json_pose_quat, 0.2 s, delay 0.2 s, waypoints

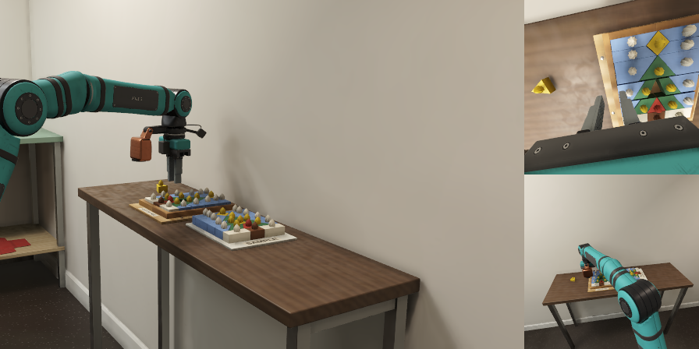R 709 509 76, 0 0 -100, 29 -96 0, 28. Camera 312 -1240 437, 35 92 -19, 93 -36 3
{"arm": {"position": [0.709, 0.509, 0.076], "rotation": [0.000, 0.989, 0.147, 0.001], "gripper": 0.028}}

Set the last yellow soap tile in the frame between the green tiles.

{"arm": {"position": [0.703, 0.588, 0.072], "rotation": [-0.002, 0.988, 0.152, 0.002]}}
